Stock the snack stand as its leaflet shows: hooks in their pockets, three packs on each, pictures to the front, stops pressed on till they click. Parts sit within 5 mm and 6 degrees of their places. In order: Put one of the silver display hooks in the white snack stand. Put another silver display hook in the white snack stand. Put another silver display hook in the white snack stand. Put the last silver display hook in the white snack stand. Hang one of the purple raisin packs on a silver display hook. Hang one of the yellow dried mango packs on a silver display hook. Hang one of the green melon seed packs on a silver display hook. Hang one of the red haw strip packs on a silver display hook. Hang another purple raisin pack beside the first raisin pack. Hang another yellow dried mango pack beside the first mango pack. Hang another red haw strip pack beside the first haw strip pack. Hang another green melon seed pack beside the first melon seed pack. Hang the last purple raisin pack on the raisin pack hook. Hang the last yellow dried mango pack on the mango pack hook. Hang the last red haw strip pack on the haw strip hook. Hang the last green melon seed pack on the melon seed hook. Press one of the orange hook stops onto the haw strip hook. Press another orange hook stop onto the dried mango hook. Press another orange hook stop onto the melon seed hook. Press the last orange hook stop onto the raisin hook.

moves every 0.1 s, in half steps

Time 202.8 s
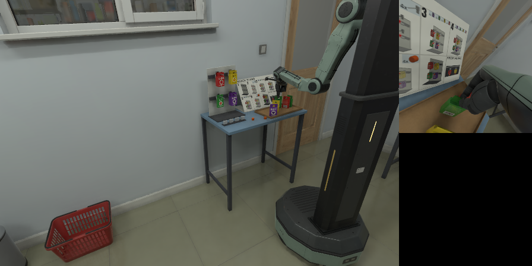C525 R663618673504600508556491582000t520547649i523563650m508552583r487548574e680577562

R458444507498472500500m500500496r500501497
R434466509496456499500
R415490507494442500500t501508497m500500496r500501497
R411502498494438500500
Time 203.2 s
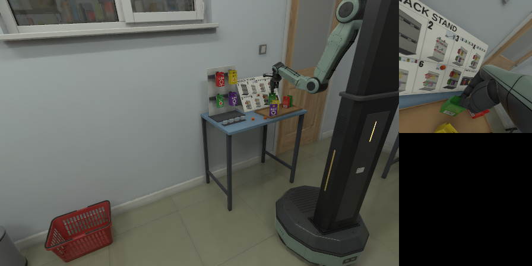C525 R647612674502600506523494597000t520547649i523563651m508552579r487549570e678576564

R412506488494438500500m500501497r500501497
R415504474491436498500
R418502463491436498500
R420500455491438498500m500501499r500502499
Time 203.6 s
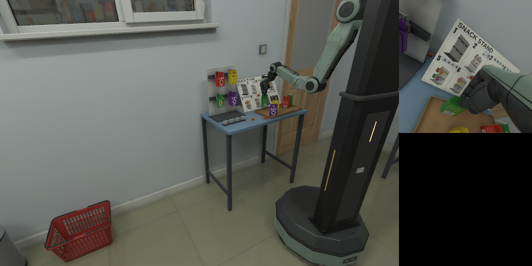C525 R628613667504600501474500597000t520547648i523563651m508553576r487550568e676576564

R423496450489438499500
R426494447489436499500
R430492444491436498500
R431492439491438498500
